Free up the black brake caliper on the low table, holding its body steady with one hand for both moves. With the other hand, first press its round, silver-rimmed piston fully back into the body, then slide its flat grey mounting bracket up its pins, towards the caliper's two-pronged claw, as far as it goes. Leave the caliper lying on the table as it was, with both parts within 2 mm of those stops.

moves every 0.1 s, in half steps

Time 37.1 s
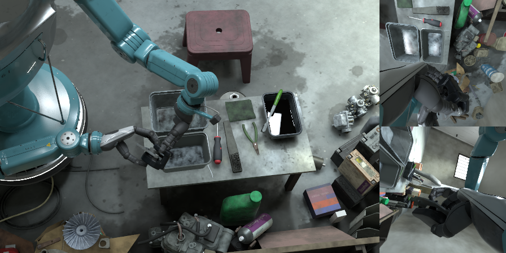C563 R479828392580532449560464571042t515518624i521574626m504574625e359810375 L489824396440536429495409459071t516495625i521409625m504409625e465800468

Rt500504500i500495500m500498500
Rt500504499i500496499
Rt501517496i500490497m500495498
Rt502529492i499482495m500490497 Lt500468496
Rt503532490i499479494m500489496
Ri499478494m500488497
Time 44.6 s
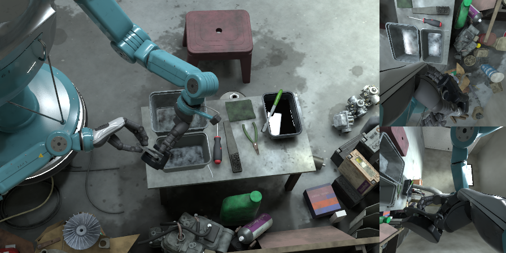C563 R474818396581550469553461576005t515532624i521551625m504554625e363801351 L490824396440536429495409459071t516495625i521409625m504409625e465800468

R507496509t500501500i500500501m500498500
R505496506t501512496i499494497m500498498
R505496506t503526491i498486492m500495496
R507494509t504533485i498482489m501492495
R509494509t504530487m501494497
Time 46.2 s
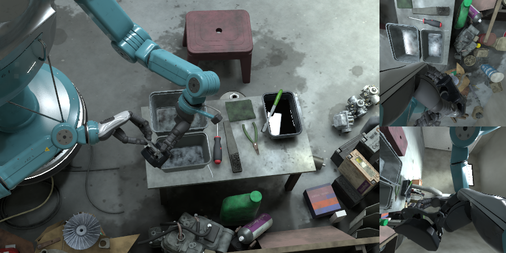C563 R477816400581550469553461575000t516535624i520550625m505550623e367802354 L490824396440535429495409459071t516495625i521409625m504409625e466800469

R496500496i500501500m500501500
R496500496t500499500i500502500m500502500
R496500496t500500499i500503500m500503500
R496500496t500499499i500504500m500504500
R494498500t500494500i500513501m500512501
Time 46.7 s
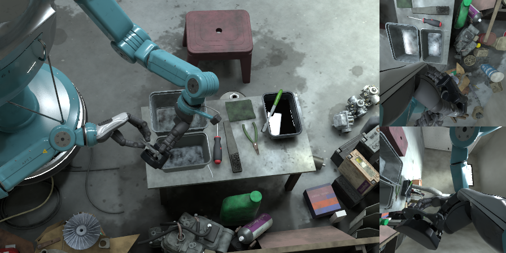C563 R476817399581550469553461576009t516530624i520553624m505553623e366801353 L490824396440536429495409459071t515495625i521409625m504409625e465800468

R488494503t499487500i500517501m500517502
R475490506t499480500i501522501m499521502
R461488507t500478499i501521500m499521501
R445488506t500482500i500520500m499520500
R434488501t500489500i500516500m500516500
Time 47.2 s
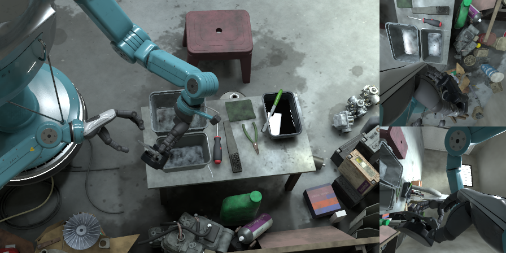C563 R466814400581550469553461576065t515504624i521584626m504584625e360802352 L489825396440536429495409459071t514495625i521409625m504409625e465800468

R428488498t500496501m500510500
R428490496e437492487
R442492495t500501500e449490490
R462496497e464494495 Lt503469496m501513499
R482498501e482496499
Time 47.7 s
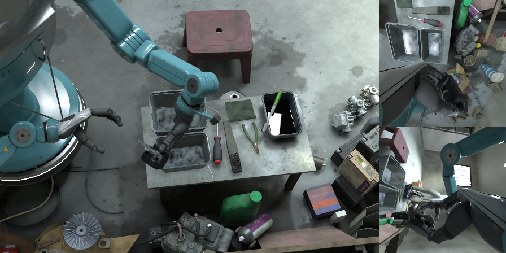C563 R452812399581550469553461576073t515503624i521591626m504590625e345800349 L489825396440536429495409459071t514495625i521409625m504409625e465800468

hold
hold
R500500500
hold
L504498504500502500500
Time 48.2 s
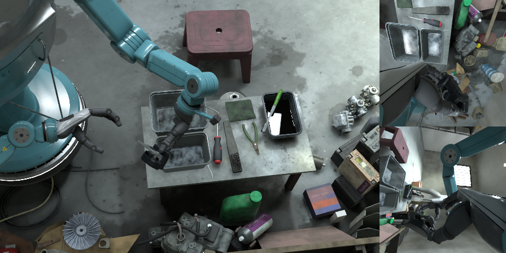C563 R451812399581550469553461576073t515503624i521591626m504590625e345800349 L489825396440536429495409459071t515495625i521409625m504409625e465800468

L509500509500504496500e511496513
L518506520503508490500e524492528
L528510530503512484500e537484543
L539514541506514480500e546476554
L546518548506518476500e549468558
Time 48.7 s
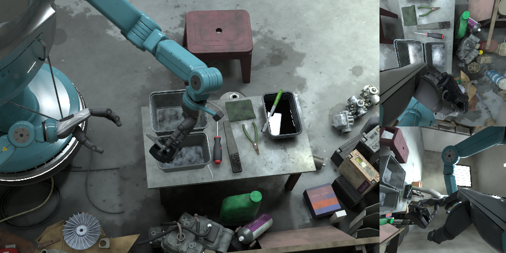C563 R451812399581550469553461576073t515503624i521591626m504590625e345800349 L496828403439547436478413456071t515495625i521409625m504409625e472797476

L550522554508520473500e545464558
L552520556508520471500e534470551
L550520554508520473500e523478540
L550522554508520473500e515484535
L550522554508520471500t503468496e511484535
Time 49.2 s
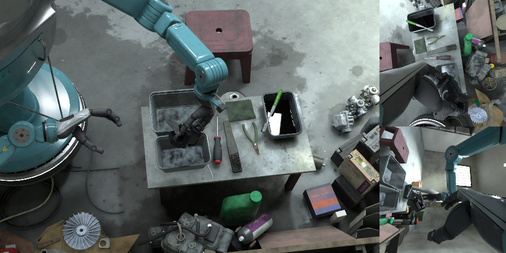C563 R451812399581550469553461576073t515503624i521591626m504590625e345800349 L510836418443567452448426457071t515495625i521409625m504409625e480790489

L550520554508520471500
L548520554508520473500
L548522554508520473500
L548522554510520471500
L548522554510520471500
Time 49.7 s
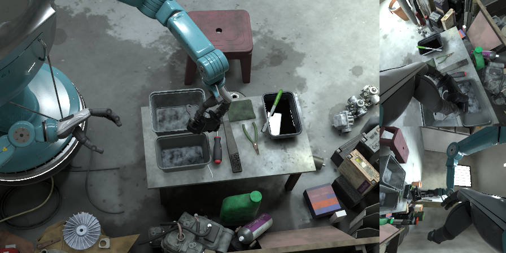C563 R451812399581550469553461576073t515503624i521591626m504590625e345800349 L523843433456584469423447464071t515495625i521409625m504409625e481787498

L548520554508520473500
L548522554508520471500
L548522554508520471500
L546524554508520471500
L544528550508518473500
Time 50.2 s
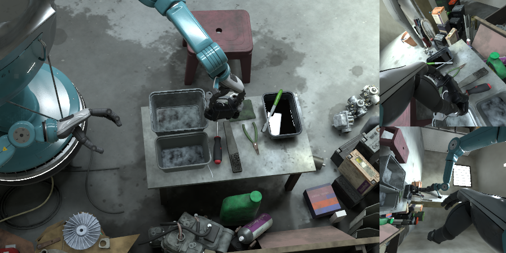C563 R451812399581550469553461576073t515503624i521591626m504590625e345800349 L536851448476595482407472477071t516495625i521409625m504409626e480785507

L542538546508518475500
L539546539508516479500
L535556535506514480500
L532560529505510482500
L526560520503508486500
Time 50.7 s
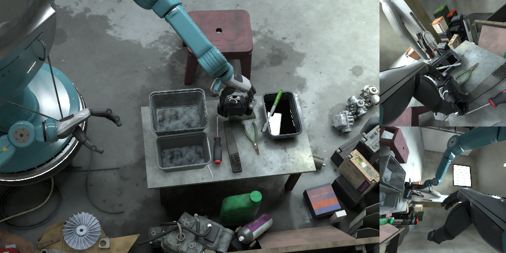C563 R451812399581550469553461576073t515503624i521591626m504590625e345800349 L546866458491599491401490488071t516495625i521409625m504410626e478787507

L523554514503506490500
L519546508
L516536505500500496500
L514528501
L514520501
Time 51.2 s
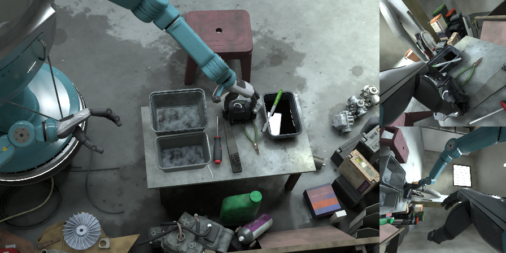C563 R451812399581550469553461576073t515503624i521591626m504590625e345800349 L551878459494599491401493490071t516495625i521410625m504410626e477791498

L512514501
L508508501
hold
L500504502
hold
hold
